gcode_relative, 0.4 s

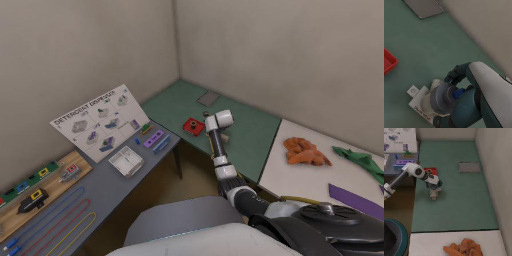R 546 -287 92, -1 0 -100, 82 -58 -1, 65, tips 15 7 124, 24 87 125, 7 87 126, -10 40 66, -22 39 60. Base. Camera 70 -16 719, 63 -11 -77, -17 -98 0

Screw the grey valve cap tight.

G91 G1 X-0.5 Y0.2 Z-0.3 A0.0 B-0.5 C46.2 S64.7
